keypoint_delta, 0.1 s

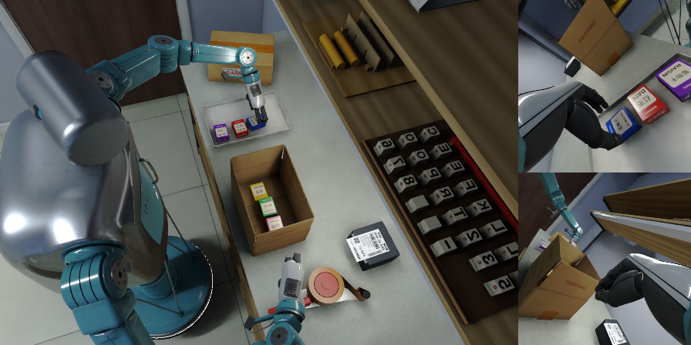R 118 929 253, 12 82 56, 18 -57 80, 0, tips 15 41 124, 21 51 126, 5 49 125. L 34 1091 870, 8 100 4, -43 0 90, 57, tips 15 -11 124, 21 -82 126, 4 -82 125. Base. Camera 1161, 4 87 49, 100 -4 0

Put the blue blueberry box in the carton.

R500500500t500502499i500498499m499499499 L500505500503500495499500503t500500500i500500500m500500500 B500500500
